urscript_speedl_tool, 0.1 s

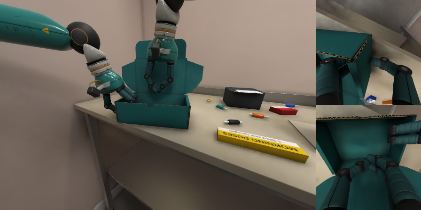R -1 60 363, -13 97 18, -97 -16 19, 0, tips 0 -6 145, 12 4 147, -12 6 146. L -116 146 350, 31 93 18, -93 26 24, 7, tips 0 10 127, 12 -15 129, -12 -14 131. Base. Head 22 19. Camera 161, 0 32 95, 100 0 0

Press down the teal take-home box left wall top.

speedl(in_tool([-0.026, 0.136, 0.005, -0.39, -0.11, 0.02]), a=5) # right
rq_move(255) # right
set_thumb([0.000, 0.011, -0.005]) # right
set_index([0.000, 0.000, 0.000]) # right
set_middle([0.000, 0.000, 0.000]) # right
speedl(in_tool([0.000, 0.000, 0.000, 0.02, 0.00, 0.00]), a=5) # left
rq_move(254) # left
set_thumb([0.000, 0.000, 0.000]) # left
set_index([0.000, 0.000, 0.000]) # left
set_middle([0.000, 0.000, 0.000]) # left
set_base([0.000, 0.000, 0.00])
set_head([0.00, 0.00])
